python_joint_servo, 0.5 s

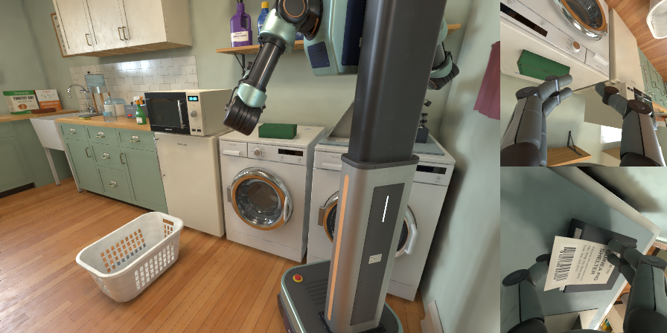R joints 20 52 54 43 -106 166, 358 -636 938, -33 8 -94, -91 23 34, 72, tips 0 -45 145, 12 44 146, -12 44 147. L joints -16 29 142 20 -79 -68, 447 260 1054, 67 -9 -74, 6 100 -7, 34, tips 0 26 145, 12 -25 146, -12 -25 147. Torso joints 822. Base. Camera -677 526 1195, 92 -20 -35, -22 -97 -3
right.servo_j([0.353, 0.908, 0.949, 0.750, -1.856, 2.901])
right.gripper.move(0.072)
right.move_thumb(0.000, -0.045, 0.145)
right.move_index(0.012, 0.044, 0.146)
right.move_middle(-0.012, 0.044, 0.147)
left.servo_j([-0.271, 0.511, 2.472, 0.354, -1.374, -1.190])
left.gripper.move(0.034)
left.move_thumb(0.000, 0.026, 0.145)
left.move_index(0.012, -0.025, 0.146)
left.move_middle(-0.012, -0.025, 0.147)
torso.move(0.822)
base.move(0.000, 0.000, 0.000)

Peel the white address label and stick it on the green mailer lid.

right.servo_j([0.395, 0.896, 0.918, 0.718, -1.865, 2.884])
right.gripper.move(0.055)
right.move_thumb(0.000, -0.035, 0.145)
right.move_index(0.012, 0.034, 0.146)
right.move_middle(-0.012, 0.035, 0.147)
left.servo_j([-0.270, 0.510, 2.471, 0.353, -1.375, -1.190])
